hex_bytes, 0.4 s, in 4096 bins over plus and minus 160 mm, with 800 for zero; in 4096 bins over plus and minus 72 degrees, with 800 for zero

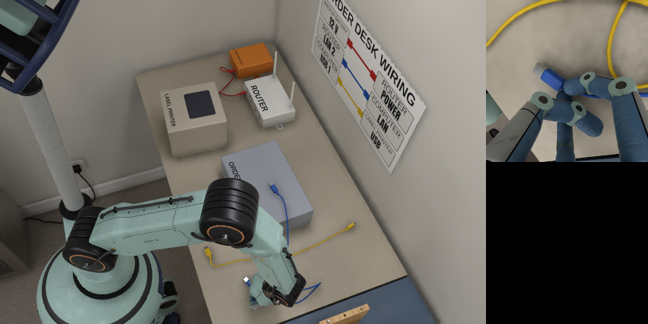R 45 1299 425, -28 92 28, 64 39 -66, 14, tips 0 28 101, 8 1 134, -8 1 134. Base. Camera 1308, 1 83 56, 100 -1 0

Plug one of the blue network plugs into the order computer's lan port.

8007E77C6800800800FFF80080180E800800800800800800800800800
